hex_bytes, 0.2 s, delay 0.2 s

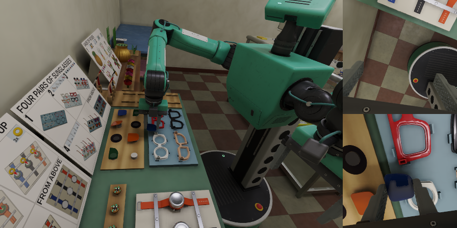R -31 482 601, -1 100 0, 100 1 8, 40. L 292 301 215, 0 100 0, -30 0 95, 110. Base. Camera 524, 6 57 82, 99 -11 0

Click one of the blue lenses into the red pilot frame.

8D18668227F77FD812B46800800800800800800000800800800
